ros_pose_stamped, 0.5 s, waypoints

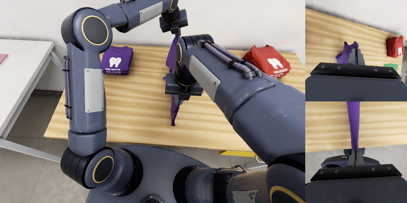R 319 -23 1088, 0 0 -100, 14 -99 0, 3. L 691 28 1094, 46 -26 -85, 13 -93 35, 4. Base. Head 12 60. Camera 38 14 1546, 49 10 -87, 21 -98 0
right_pose: {position: {x: 0.3193, y: -0.0225, z: 1.0883}, orientation: {x: -0.998, y: -0.069, z: 0.001, w: 0.001}}
right_gripper: {position: 0.0033}
left_pose: {position: {x: 0.6906, y: 0.0281, z: 1.0936}, orientation: {x: 0.956, y: 0.105, z: 0.222, w: 0.159}}
left_gripper: {position: 0.0043}
base: {forward: 0.0000, left: 0.0000, turn_left: 0.000}
head: {pan: 0.209, tilt: 1.046}

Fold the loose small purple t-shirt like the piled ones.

right_pose: {position: {x: 0.3232, y: -0.0546, z: 1.0564}, orientation: {x: -0.998, y: -0.069, z: -0.001, w: -0.001}}
right_gripper: {position: 0.0008}
left_pose: {position: {x: 0.6954, y: -0.0036, z: 1.0620}, orientation: {x: 0.956, y: 0.105, z: 0.222, w: 0.162}}
left_gripper: {position: 0.0060}
base: {forward: -0.0001, left: 0.0001, turn_left: 0.000}
